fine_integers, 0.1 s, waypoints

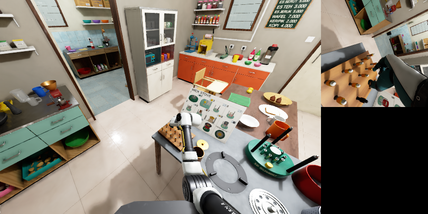R 593 -121 104, 34 -16 -93, 42 91 0, 17, tips 15 24 125, 16 69 126, 6 44 74, -10 40 66, -21 39 60. Base. Head -1 39. Camera 81 -4 727, 77 -1 -64, -2 -100 0
59300,-12137,10407,5929,26993,-1124,1740,1484,2417,12469,1552,6943,12564,601,4369,7439,-973,3993,6581,-2148,3872,5970,0,0,0,-150,6805

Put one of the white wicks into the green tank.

59312,-12133,10420,5929,26990,-1125,1204,1484,2817,12469,1452,6543,12565,701,4369,7439,-973,3993,6681,-2048,3872,5970,-44,-63,9,-150,6805
